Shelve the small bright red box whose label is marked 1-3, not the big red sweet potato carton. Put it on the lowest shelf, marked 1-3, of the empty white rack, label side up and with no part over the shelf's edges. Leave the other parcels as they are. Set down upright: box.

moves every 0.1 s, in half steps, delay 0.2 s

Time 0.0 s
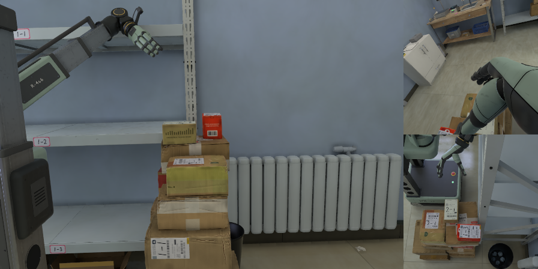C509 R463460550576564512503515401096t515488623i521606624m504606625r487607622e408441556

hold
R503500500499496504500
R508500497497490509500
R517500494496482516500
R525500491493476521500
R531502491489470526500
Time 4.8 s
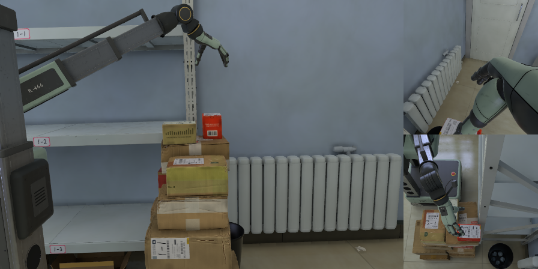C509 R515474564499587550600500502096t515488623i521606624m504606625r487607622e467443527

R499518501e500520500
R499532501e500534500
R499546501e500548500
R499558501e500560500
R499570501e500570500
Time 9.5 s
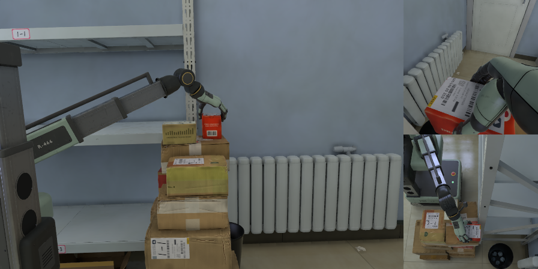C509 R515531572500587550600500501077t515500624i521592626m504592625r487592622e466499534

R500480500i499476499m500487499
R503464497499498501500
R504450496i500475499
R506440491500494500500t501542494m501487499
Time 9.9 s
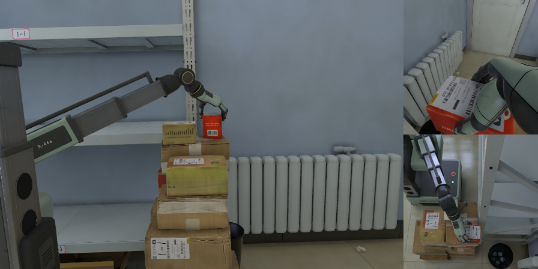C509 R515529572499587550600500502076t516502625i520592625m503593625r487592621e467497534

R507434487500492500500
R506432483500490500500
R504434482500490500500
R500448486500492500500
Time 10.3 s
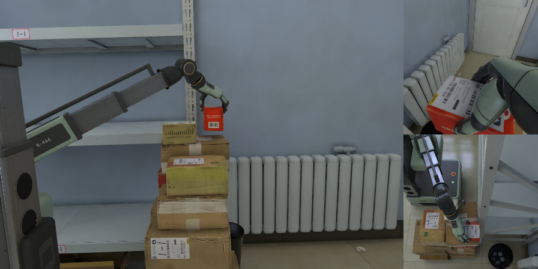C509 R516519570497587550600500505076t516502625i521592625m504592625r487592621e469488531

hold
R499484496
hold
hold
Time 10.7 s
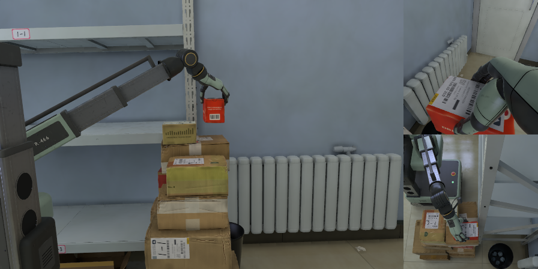C509 R516513568495587550600500509076t516502625i521592625m504592625r487592621e470482529

hold
R490474490500498500500
R480452480500494500500t500542494r501493500
R457430466500488500500
R435422461500484500500
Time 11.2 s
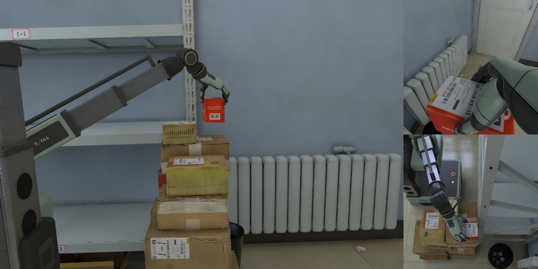C509 R516511567495587550600500509076t516502625i521592625m504592625r487592621e470480528

R406426461500478500500
R387436464500476500500
R371452468500474500500
R363466474500474500500
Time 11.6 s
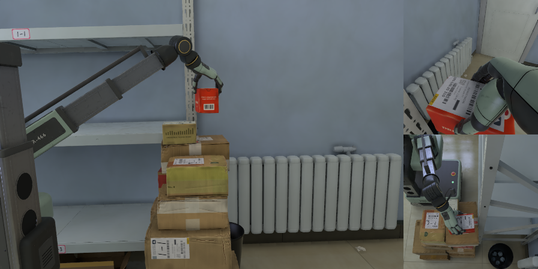C509 R505500561491587549598500519076t515502624i521592625m504593625r487592621e461470520

R357482480500474500500
R354494485499474501500
R354508488499474501500
R357518491500472503500
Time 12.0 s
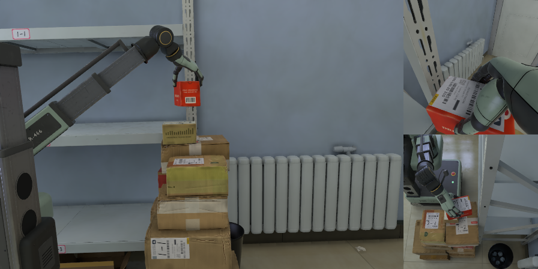C509 R482495556484587547595500532076t515502624i521592625m504593625r487592621e444468514

R360532491501472501500
R363546494500470500500
R370562495500468500500
R377576497499468501500
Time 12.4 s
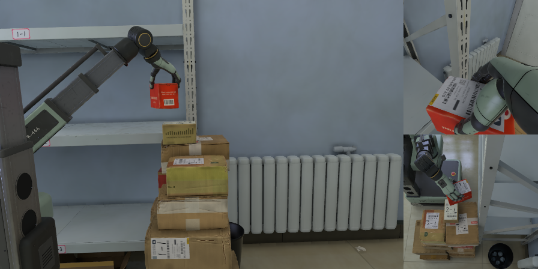C509 R459498554477587545589500546076t515502624i521592625m504593625r487592621e428474510

R390592498499466501500
R400604502499466501500
R414614505501466501500
R427622506501468501500
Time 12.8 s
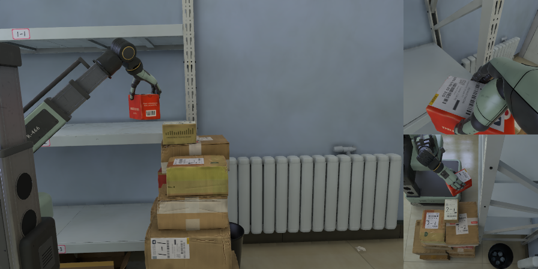C509 R439511554470587539579500561076t515502624i521592625m504593625r487592621e416487507

R438628509500470500500
R446632512500470500500
R452634517500470500500
R458634520500472500500
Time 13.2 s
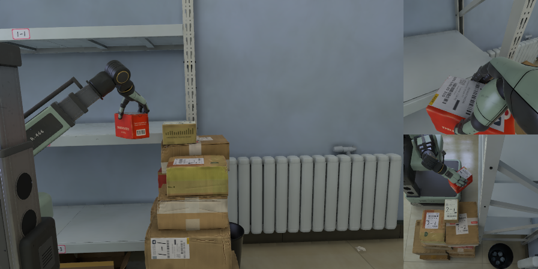C509 R427532554463586534567500574076t515502624i521592625m504593625r487592621e410506507

R459634524500472500500
R459634530499474499500
R458632537499474499500
R459630541499474499500
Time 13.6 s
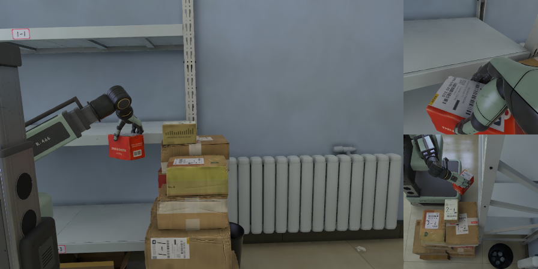C509 R420554558457586527553500585076t515502624i521592625m504593625r487592621e408524510

R458630548500474500500
R459628553500476500500
R457624558500476500500
R458622563499476499500
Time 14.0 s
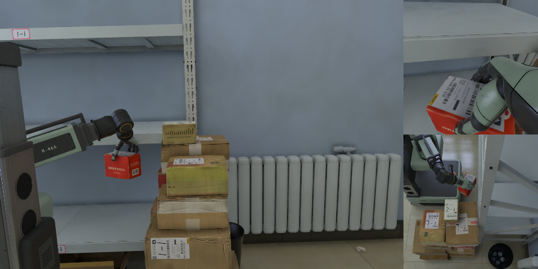C509 R413576564453586520540500592076t515502624i521592625m504593625r487592621e407541517

R457620567500478497500
R455618571500478497500
R455616574500480497500
R454616575500480500500
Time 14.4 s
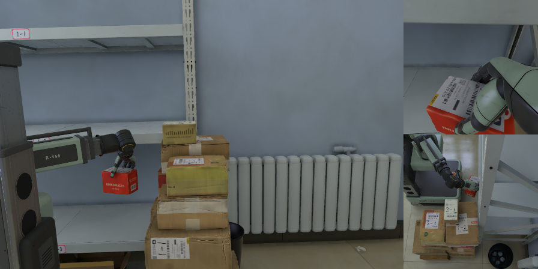C509 R406597574451586514527500596076t515502624i521592625m504593625r487592621e405557527

R454614578500480500500
R454614578500480500500
R455612580500482500500
R455612580500482500500
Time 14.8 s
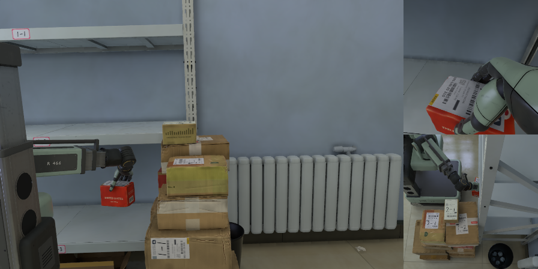C509 R398616586450586508516500599076t515502624i521592625m504593625r487592621e404572539

R457612578500484497500
R460610575501486499500
R464604565501488499500
R469596557500490500500
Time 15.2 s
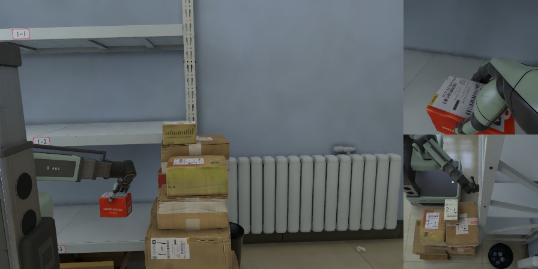C509 R391635598450586503506500600076t515502624i521592625m504593625r487592621e402587553

R475586545500490500500
R482578535
R486566526500494500500
R492556517
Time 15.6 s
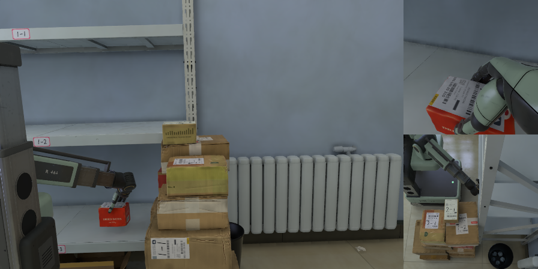C509 R385651607450586500499500600076t515502624i521592625m504593625r487592621e401601562

R494542511
R497532506
R499518501
hold
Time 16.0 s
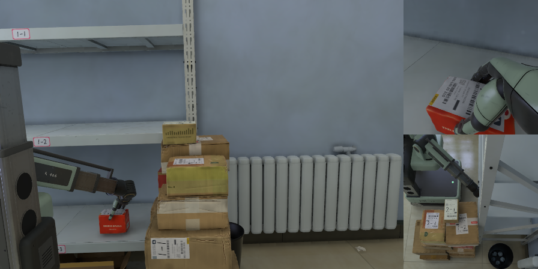C509 R384660610449586499497500600076t515502624i521592625m504593625r487592621e401608565

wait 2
R500502500t500521500i500488501m500493500r500496500
Rt499500500i499500500m500499500r499500500
Rt500499500i500501500m500501500r500501500
hold
Rt500501500i500501500m500501500r500501500
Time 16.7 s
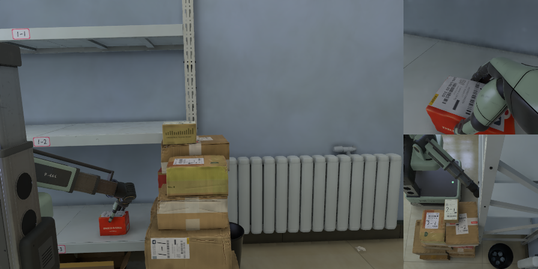C509 R384662610450586499497500600079t515500624i521593625m504593625r487593621e401609565

Rt499500500m500501500r500501500
Rt500496500i500505500m500505500r500505500
Rt500491500i500504501m500508500r500508500
Rt500490499i500507500m500510500
Rt500492499i500507499r500506500
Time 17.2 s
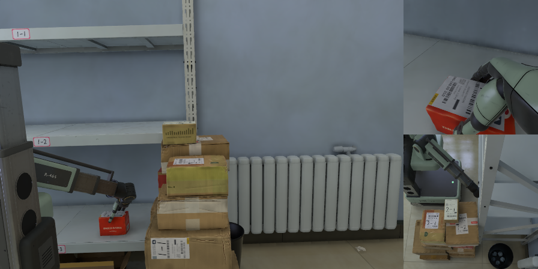C509 R384662610450586499497500600089t515495624i521599625m504599625r487599621e401609565

Rm500504500r500506500
Rt500499500r500504500
R501490501
R507472501
